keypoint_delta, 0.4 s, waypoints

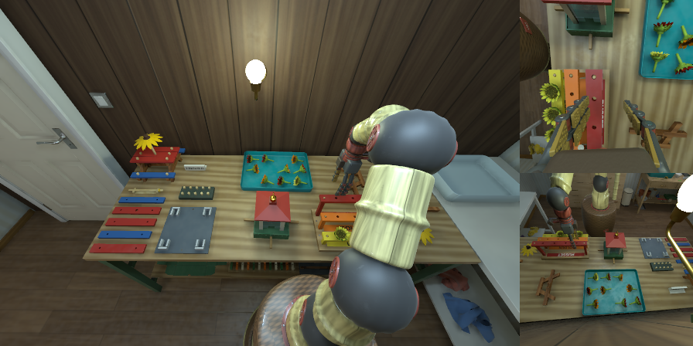R 356 700 554, -3 100 -5, -5 4 100, 70. Base. Camera 927, 0 74 67, 100 0 0

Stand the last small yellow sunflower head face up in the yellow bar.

R377558601576487498555497495 B500500500
